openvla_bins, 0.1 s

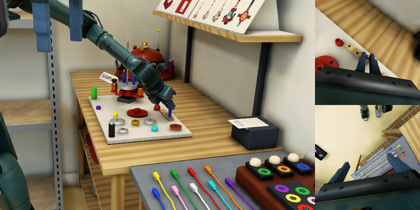R -163 -112 611, -4 95 32, 20 -31 93, 110. L 48 1 1368, 44 52 73, 74 25 -62, 12. Base. Camera 1273, 4 -95 -32

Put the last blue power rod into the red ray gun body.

128 128 128 128 128 128 255 125 122 128 128 128 128 17 128 128 128
